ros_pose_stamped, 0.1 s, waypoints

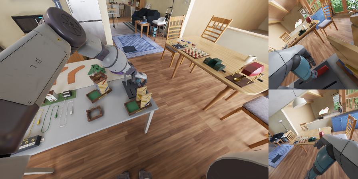R 338 -593 608, 73 31 -61, 36 -93 -5, 119, tips 21 -14 152, 30 130 154, 6 130 155. L 753 -127 98, 9 -3 -100, -28 96 -5, 18, tips 22 -39 153, 29 -77 154, 6 -77 154. Base. Head -4 48. Camera 127 -6 731, 66 -5 -75, -8 -100 0
right_pose: {position: {x: 0.3379, y: -0.5932, z: 0.6077}, orientation: {x: -0.885, y: -0.155, z: -0.428, w: 0.102}}
right_gripper: {position: 0.1190}
right_thumb: {thumb_x: 0.0213, thumb_y: -0.0136, thumb_z: 0.1519}
right_index: {index_x: 0.0300, index_y: 0.1296, index_z: 0.1536}
right_middle: {middle_x: 0.0057, middle_y: 0.1303, middle_z: 0.1545}
left_pose: {position: {x: 0.7533, y: -0.1271, z: 0.0977}, orientation: {x: -0.140, y: 0.989, z: -0.019, w: 0.042}}
left_gripper: {position: 0.0179}
left_thumb: {thumb_x: 0.0215, thumb_y: -0.0388, thumb_z: 0.1528}
left_index: {index_x: 0.0293, index_y: -0.0774, index_z: 0.1545}
left_middle: {middle_x: 0.0059, middle_y: -0.0768, middle_z: 0.1542}
base: {forward: 0.0000, left: 0.0000, turn_left: 0.000}
head: {pan: -0.076, tilt: 0.843}

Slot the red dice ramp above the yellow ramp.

right_pose: {position: {x: 0.3378, y: -0.5931, z: 0.6082}, orientation: {x: -0.885, y: -0.152, z: -0.427, w: 0.102}}
left_pose: {position: {x: 0.7543, y: -0.1273, z: 0.0660}, orientation: {x: -0.140, y: 0.989, z: -0.019, w: 0.042}}
left_gripper: {position: 0.0187}
left_thumb: {thumb_x: 0.0208, thumb_y: -0.0381, thumb_z: 0.1528}
left_index: {index_x: 0.0292, index_y: -0.0779, index_z: 0.1539}
base: {forward: 0.0001, left: 0.0000, turn_left: 0.000}
head: {pan: -0.088, tilt: 0.844}
